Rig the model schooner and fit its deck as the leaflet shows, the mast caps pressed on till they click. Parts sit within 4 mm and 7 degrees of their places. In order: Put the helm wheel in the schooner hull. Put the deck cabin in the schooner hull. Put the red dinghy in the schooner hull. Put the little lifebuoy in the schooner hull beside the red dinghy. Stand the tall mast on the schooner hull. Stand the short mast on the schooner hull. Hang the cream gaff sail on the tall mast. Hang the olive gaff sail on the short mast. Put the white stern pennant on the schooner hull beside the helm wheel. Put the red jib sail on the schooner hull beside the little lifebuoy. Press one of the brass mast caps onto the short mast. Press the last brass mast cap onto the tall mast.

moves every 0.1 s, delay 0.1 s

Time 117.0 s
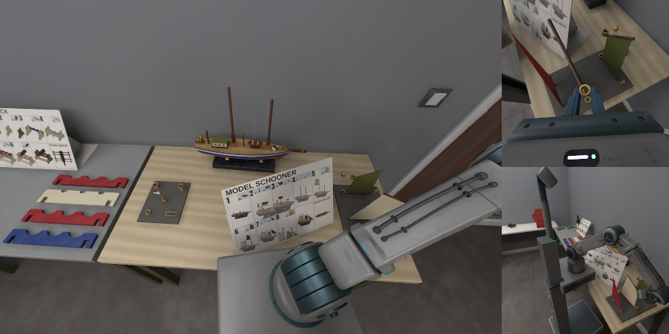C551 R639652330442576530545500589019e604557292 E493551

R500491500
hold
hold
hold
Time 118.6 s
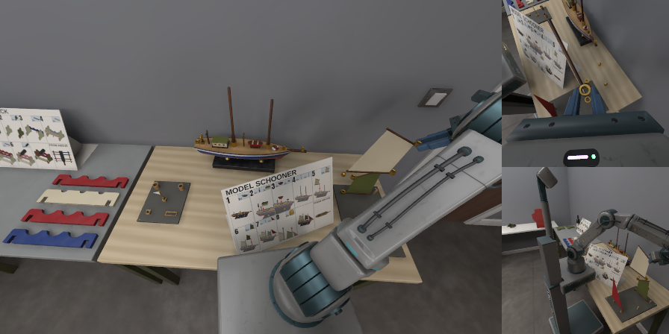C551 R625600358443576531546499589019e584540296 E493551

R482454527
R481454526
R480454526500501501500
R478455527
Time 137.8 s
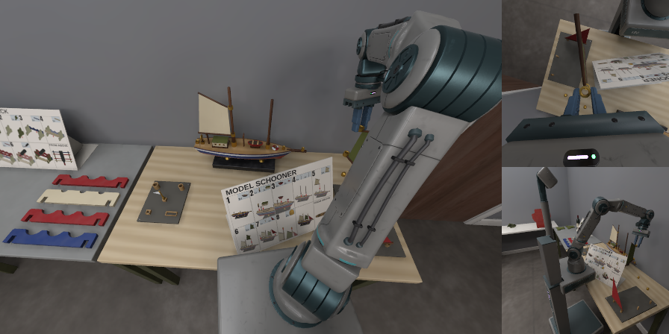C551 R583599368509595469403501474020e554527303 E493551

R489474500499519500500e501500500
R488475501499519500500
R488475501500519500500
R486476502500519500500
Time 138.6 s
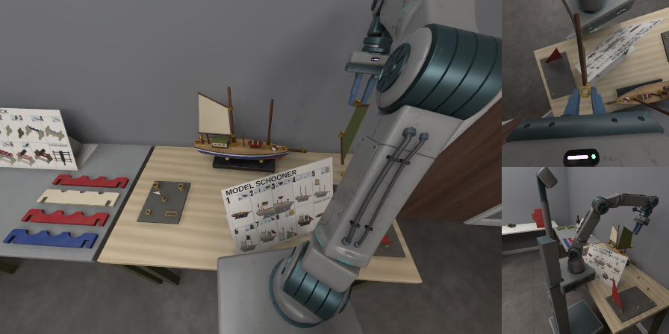C551 R571578369490594469405500531020e552527303 E493551

R478482505500519500500
R476485506500519500500
R475487507500519501500
R472490507500519501500
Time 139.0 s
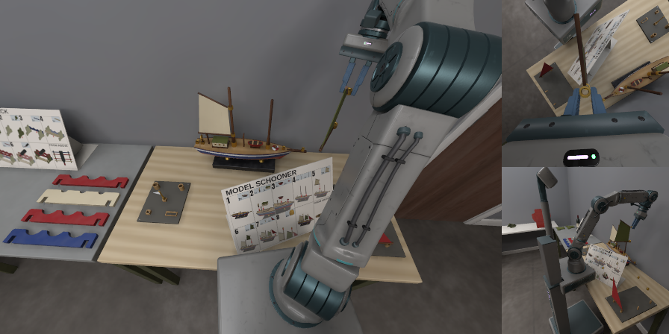C551 R561569371480594473419500559020e549526303 E493551

R472492507500519500500
R471496507500519500500
R470498507500519500500
R470499509501519500500
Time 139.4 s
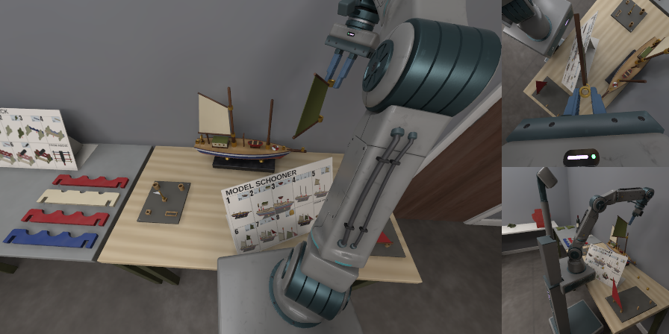C551 R550566374474594479437500577020e546525302 E493551

R471499512501519500500
R473500516500519501500
R474500520500519501500
R477500524500519500500
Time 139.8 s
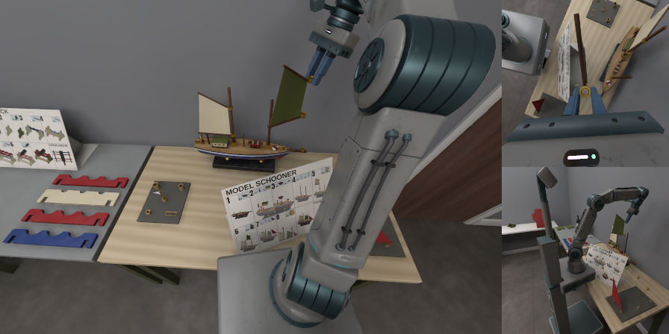C551 R538566379469594487461499592020e542524301 E493551

R478500526501519500500
R480500529501520500500
R482500531500519500500
R483500533500518500500
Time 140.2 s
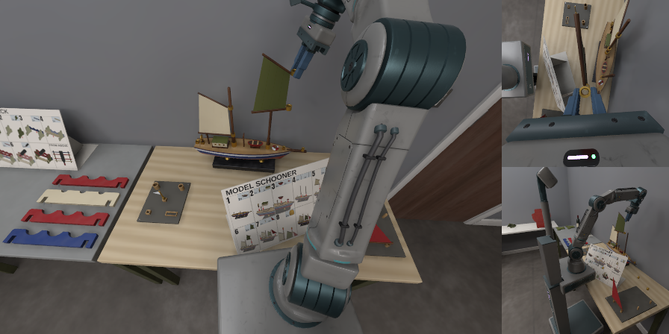C551 R528566390466594497489499599020e540526306 E493551

R484501534501516500500
R487503527501509500500
R490506519
R495506511500501501500
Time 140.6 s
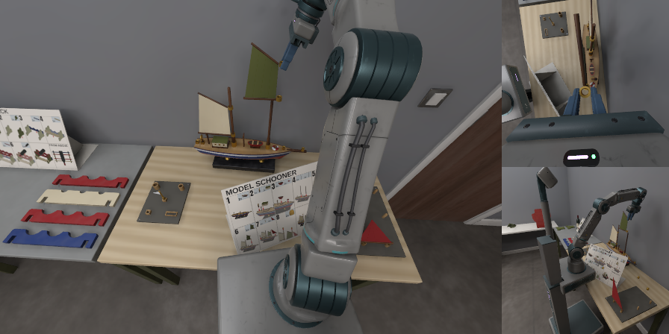C551 R522566403466594504510499599020e538531315 E493551

R498505504
R500503500
hold
hold
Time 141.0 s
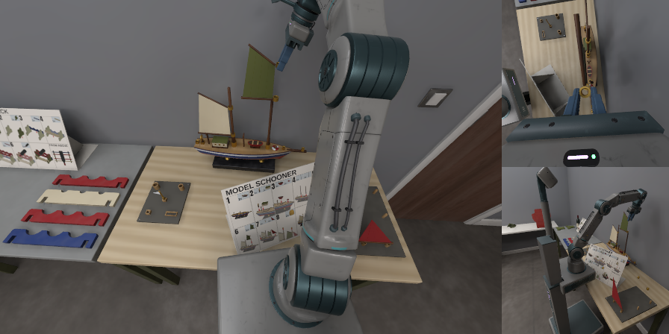C551 R520569406465594504511500599020e538532318 E493551

hold
R500500499
hold
hold
hold
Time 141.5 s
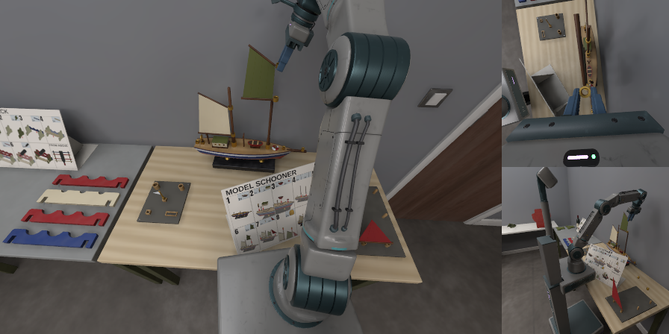C551 R520569406465594504511500599020e538532318 E493551

R497501507
R494502513499499501500
R494505513
R496507509
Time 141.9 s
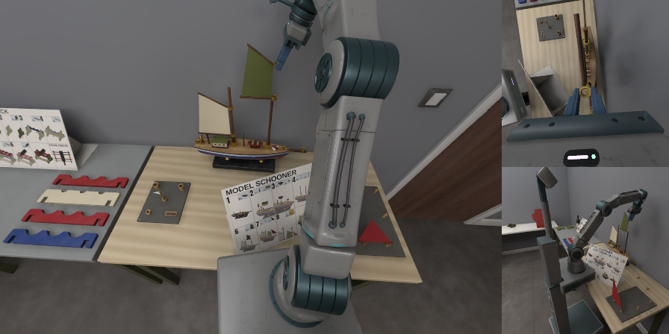C551 R519570410464593503511501599020e537535321 E493551

R498506503
R499508501
R500518501e505498496
R501527500
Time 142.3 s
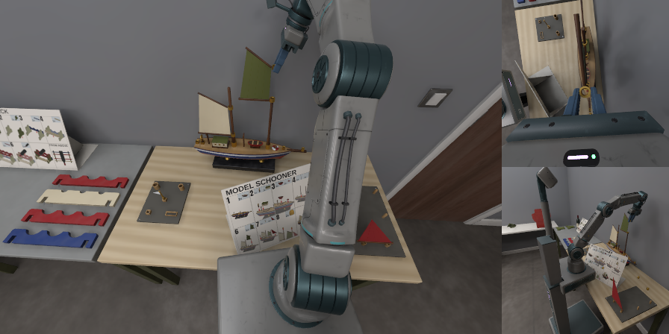C551 R518573411464593503511500599020e537536324 E493551

R501534499
R500538500
R499540500
R500539500
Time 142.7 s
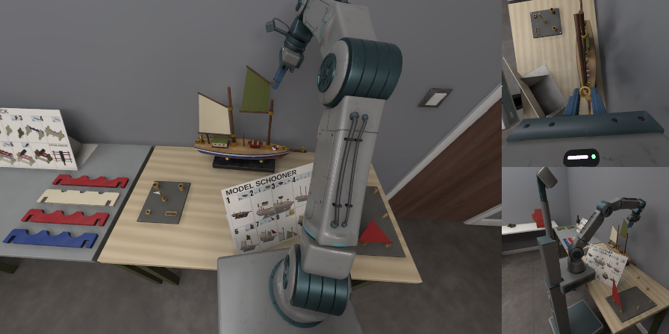C551 R518589412464593503511501599020e539535322 E493551

R500530500
R500521500
R500516500
R500516499
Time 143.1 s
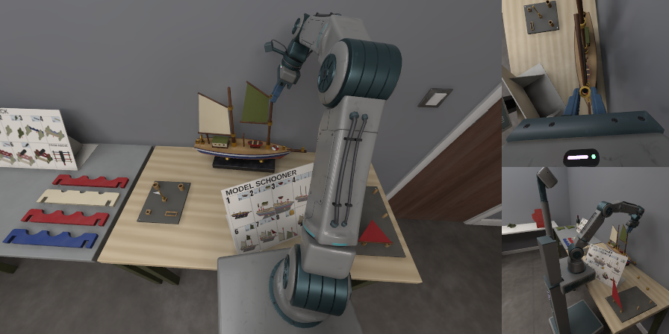C551 R517602412464593503511500599020e539536322 E493551

R500520500
R500525500
R500527500
R500526500
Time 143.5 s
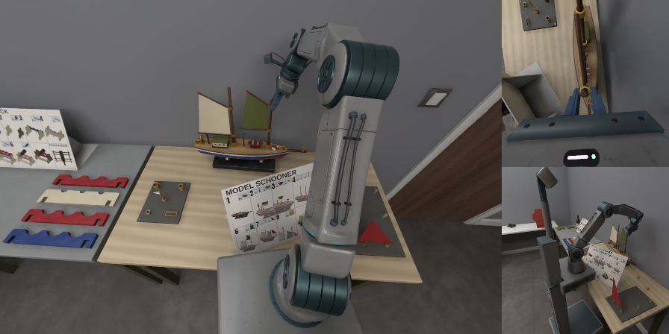C551 R517610412464593503511500599020e539537323 E493551

R500522499
R500518499
R500512500
R500508500
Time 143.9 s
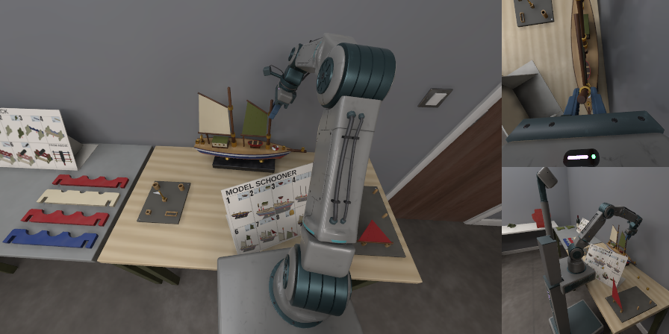C551 R517619412464593504511500599020e540538325 E493551

hold
R500501499
hold
hold
R500501499499500500513
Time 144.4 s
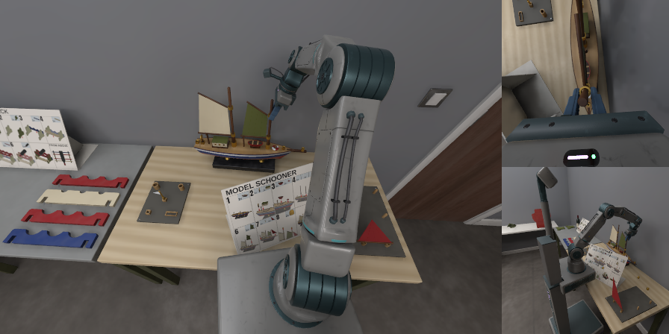C551 R517620412464593504511500599020e540539326 E493551

hold
R500500500
hold
hold
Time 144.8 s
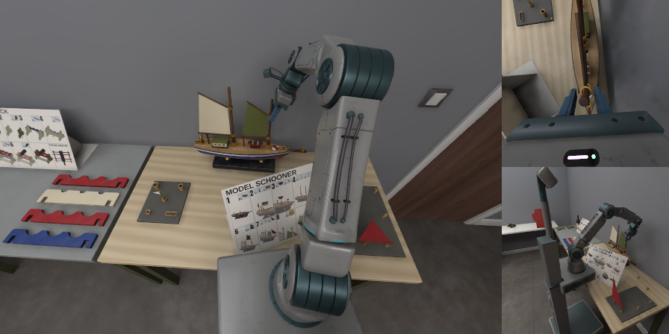C551 R517620412464593503511501599033e540539326 E493551

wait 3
R503491499
R507481498
R510474493
R510473485
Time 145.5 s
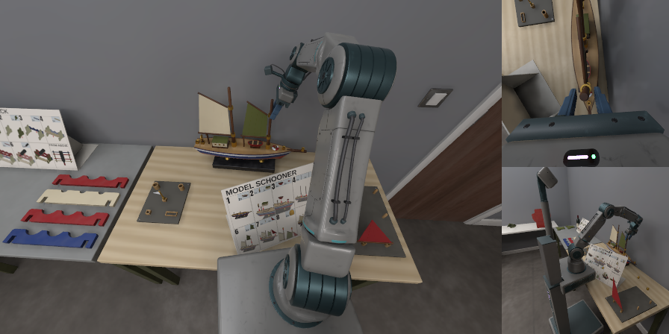C551 R519615411464593503511501599033e540537323 E493551

R507481471
R502491457500500500497
R494497450
R487499448
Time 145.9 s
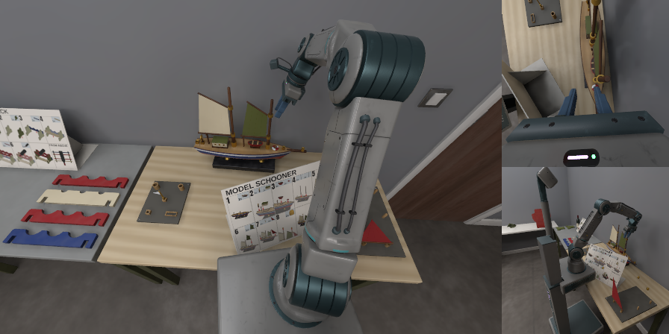C551 R521609397465593504511500599030e539527308 E493551

R476500453
R465499460
R455499470
R450500479499499501500
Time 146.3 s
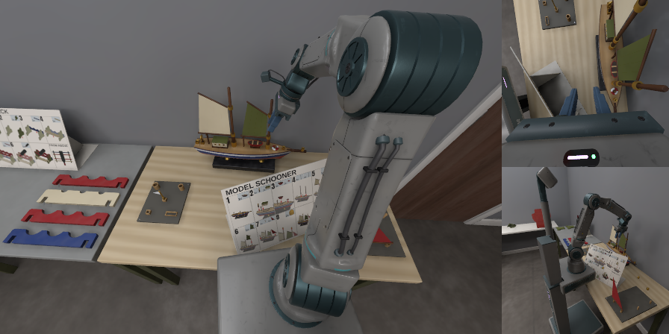C551 R509609378465594504511500599030e533520294 E493551

R453500485499495501500
R460500488500491501500
R470500490500486501500
R477500491500483501500
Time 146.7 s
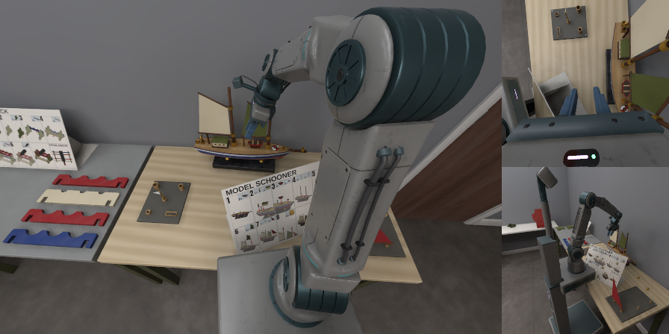C551 R490609372464593500502501600030e530520293 E493551

R481500491500481501500e502504510
R482500491500480501500e502504510
R484500490499481501500
R483500490499481501500
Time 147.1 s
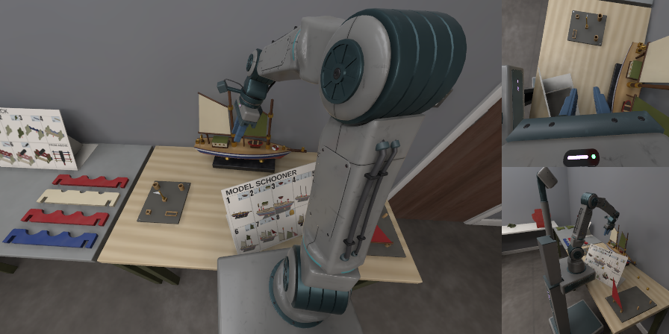C551 R482608368464593490474500596030e529522297 E493551

R483500491500481501500
R484500490500481501500
R485500490499481501500
R485501490499481501500
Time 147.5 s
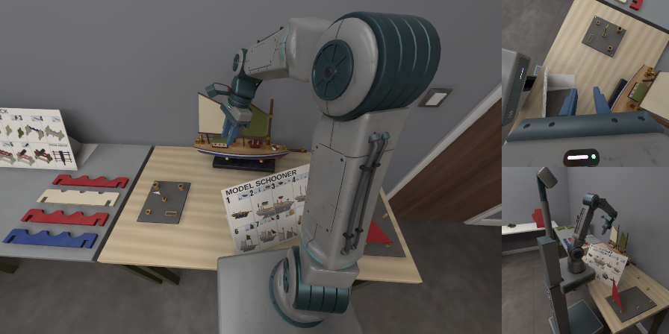C551 R475608363467592480448500585030e528523301 E493551

R485502491499480501500
R486502491499480501500
R487502491499481501500
R486503491499481501500
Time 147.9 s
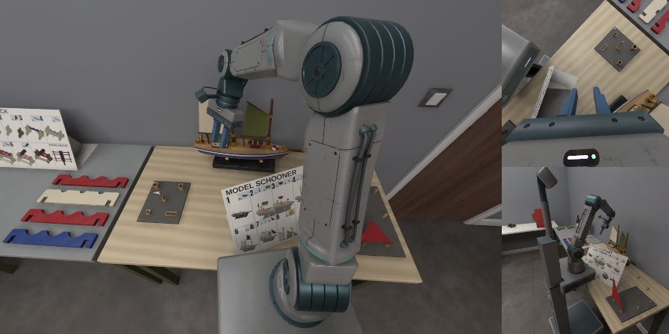C551 R469609359474592470425500566030e526526307 E493551

R486504492499481501500
R487504492499481501500
R488505492499481500500
R488505493499481500500
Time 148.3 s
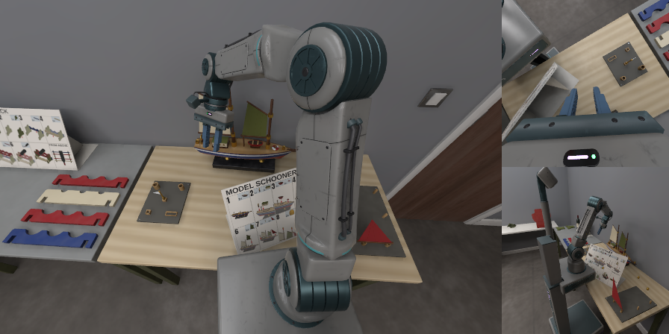C551 R463611356482591463410500543030e523529312 E493551

R487506493499481500500
R488507493499481500500
R488507494499481500500
R489507494499481500500
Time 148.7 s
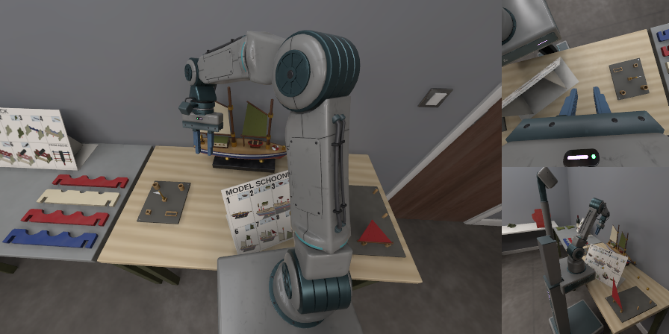C551 R458613353494591458401500515030e518533318 E493551

R489507495499481500500
R489508495499481500500
R489508496499481500500
R490509496499481500500
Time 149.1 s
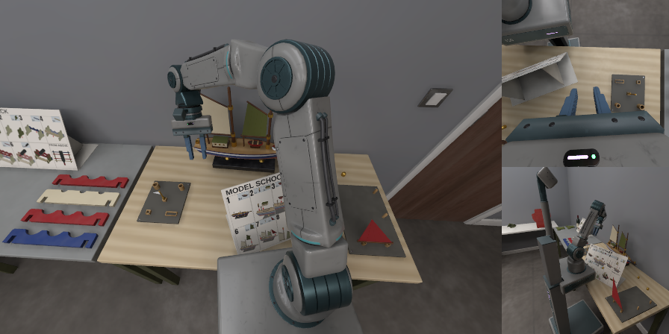C551 R453617351506590457401500487030e512538323 E493551

R490509496499481500500
R490509497499481500500e487513511
R490509497499481500500
R490510498499481499500
